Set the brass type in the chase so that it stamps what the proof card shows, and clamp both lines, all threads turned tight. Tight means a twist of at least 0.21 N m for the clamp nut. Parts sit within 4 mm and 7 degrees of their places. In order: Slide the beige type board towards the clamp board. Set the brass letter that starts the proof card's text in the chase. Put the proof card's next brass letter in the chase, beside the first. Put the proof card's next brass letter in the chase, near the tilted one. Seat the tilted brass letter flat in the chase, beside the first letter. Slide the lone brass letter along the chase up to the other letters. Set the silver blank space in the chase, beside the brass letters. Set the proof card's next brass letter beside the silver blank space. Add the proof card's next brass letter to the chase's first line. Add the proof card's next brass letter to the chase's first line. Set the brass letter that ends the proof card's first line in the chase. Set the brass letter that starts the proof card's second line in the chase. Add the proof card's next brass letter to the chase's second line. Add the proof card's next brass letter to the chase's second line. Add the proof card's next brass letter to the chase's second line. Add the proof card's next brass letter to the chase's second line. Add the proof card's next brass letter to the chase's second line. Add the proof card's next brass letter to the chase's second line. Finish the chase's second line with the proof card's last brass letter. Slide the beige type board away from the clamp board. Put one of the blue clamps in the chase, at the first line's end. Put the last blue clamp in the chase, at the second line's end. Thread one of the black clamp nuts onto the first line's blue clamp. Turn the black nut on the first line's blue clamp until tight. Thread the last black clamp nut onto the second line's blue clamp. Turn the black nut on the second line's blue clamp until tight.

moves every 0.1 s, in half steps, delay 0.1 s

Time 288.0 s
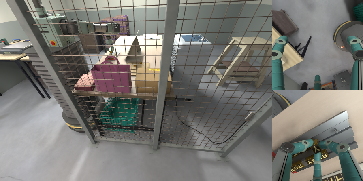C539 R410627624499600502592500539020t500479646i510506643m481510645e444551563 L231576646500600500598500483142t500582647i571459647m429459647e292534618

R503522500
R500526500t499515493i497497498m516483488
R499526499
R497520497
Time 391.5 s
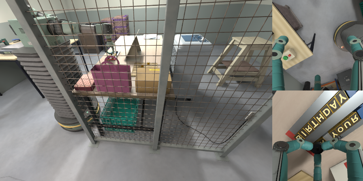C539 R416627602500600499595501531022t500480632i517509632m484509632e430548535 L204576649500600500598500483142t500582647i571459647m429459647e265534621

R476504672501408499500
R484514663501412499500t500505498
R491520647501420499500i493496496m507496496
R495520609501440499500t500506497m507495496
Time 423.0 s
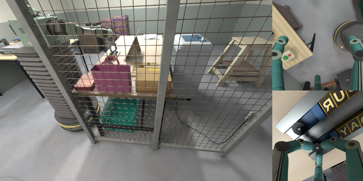C539 R412636640500600500401500487021t500481632i519505633m487512633e411563570 L204576649500600500598500483142t500582647i571459647m429459647e265534621

hold
hold
hold
Ri480492484
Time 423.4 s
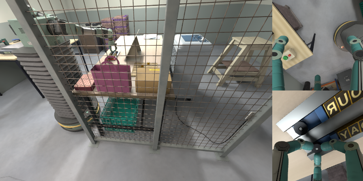C539 R412636639499600500407500463021t500481633i514509632m483510633e411562569 L204575649500600500598500482142t500582647i571459647m429459647e266534621

R497498503501504499500
R497498503500514497500
R497498503500524497500
R497498503499530499500
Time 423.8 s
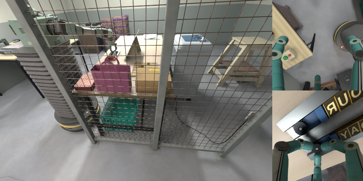C539 R412636639500600500405500469021t500481633i515508632m483510633e411562569 L204576649500600500598500483142t500582647i571459647m429459647e265534621

R497498503500526500500m520482482
hold
R499498501501508499500
hold
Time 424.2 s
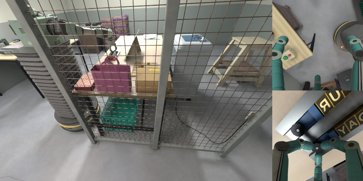C539 R412636639500600500402500480021t500481633i517507633m485511633e411563569 L204576649500600500598500483142t500582647i571459647m429459647e265534621

hold
Rt500517487i477495484m518480482
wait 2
R499498501500514500500
R499498501500526500500
R500498500500526500500i477496484m517479481
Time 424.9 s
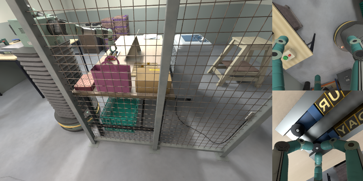C539 R412636639500600500401500483021t500481633i517507633m486511633e411563570 L204576649500600500598500483142t500582647i571459647m429459647e265534621

hold
hold
hold
Ri477496484m516477481
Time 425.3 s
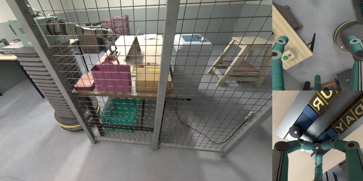C539 R412636639500600500400500491021t500481633i516509633m486511633e411563569 L204576649500600500598500483142t500582647i571459647m429459647e265534621

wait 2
R499498499501494499500t500509494i488496493m510488491
R499498499501488499500t500501500i500499500m501500500
R500498500500484500500t500498500i502500500m499501500
R500498500500486500500t500497500i503501500m498502500
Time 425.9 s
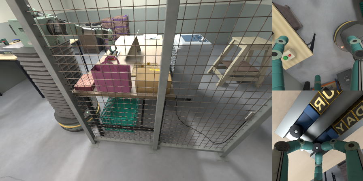C539 R412636639500600501401500486021t500480633i516509633m486511633e411563569 L204576649500600500598500483142t500582647i571459647m429459647e266534621

Rt500496500i504501500m496503500
Rt500495500i506503500m493503500
Rt500497500m494501500
Ri502502500
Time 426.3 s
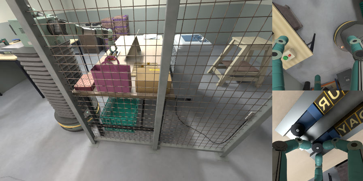C539 R412636640500600500402500482033t500475633i521511633m480514633e411563569 L204576649500600500598500483142t500582647i571459647m429459647e266534621

Rm498499500
hold
R497486497
R497470497
R500440497t500493500i507504501m493504500
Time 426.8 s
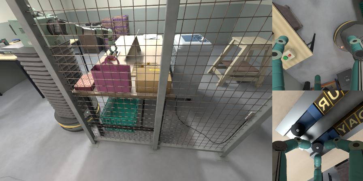C539 R412634640500600501402500482034t500475633i522512633m478513633e411562569 L204576649500600500598500483142t500582647i571459647m429459647e266534621

R500406497t500493501
R510380496t500494501
R524366493
R548366488
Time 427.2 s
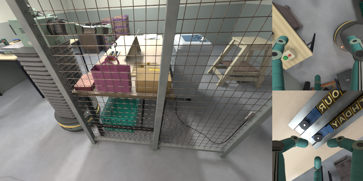C539 R414617639500600501402501482049t500467634i528516634m472517633e415553568 L204576649500600500598500483142t500582647i571459647m429459647e266534621

R568368485
R570386485
R554418488
R531454491
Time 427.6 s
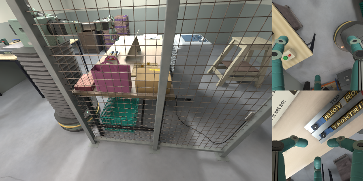C539 R425598637500600501402500482050t500467634i529516634m472517633e417541566 L204576649500600500598500483142t500582647i571459647m429459647e266534621

R511478494
hold
hold
hold
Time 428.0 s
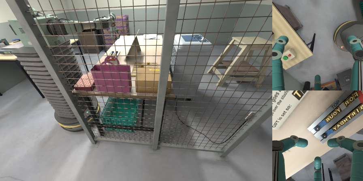C539 R427596637500600500402500482050t500467634i529516634m472517633e417540566 L204576649500600500598500483142t500582647i571459647m429459647e265534621

hold
hold
hold
hold
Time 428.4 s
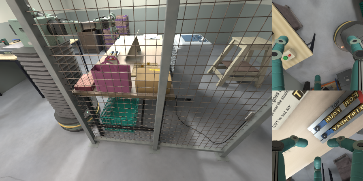C539 R427596637500600500402500482050t500467634i529516634m472517633e417540566 L204576649500600500598500483142t500582647i571459647m429459647e265534621

hold
hold
hold
hold
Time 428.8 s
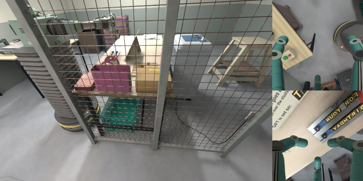C539 R427596637500600500402500482050t500467634i529516634m472517633e417540566 L204576649500600500598500483142t500582647i571459647m429459647e265534621

done
